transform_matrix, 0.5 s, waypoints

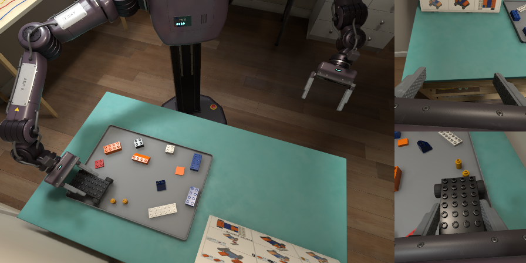R 572 -454 50, 44 65 -62, 83 -55 1, 63. L 494 390 200, 61 -46 -64, -61 -80 0, 110. Base. Camera 883 -130 807, -50 10 -86, 20 98 0
right matrix: 0.338 0.834 0.436 0.572 0.521 -0.551 0.651 -0.454 0.783 0.007 -0.621 0.050; gripper: 0.063
left matrix: 0.510 -0.606 0.610 0.494 -0.391 -0.796 -0.462 0.390 0.766 -0.003 -0.643 0.200; gripper: 0.110
base: 0.000 0.000 0.000

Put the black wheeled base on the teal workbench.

right matrix: 0.345 0.836 0.428 0.572 0.529 -0.549 0.647 -0.387 0.775 0.003 -0.631 0.088; gripper: 0.052
left matrix: 0.511 -0.606 0.610 0.493 -0.391 -0.796 -0.462 0.390 0.766 -0.003 -0.643 0.200
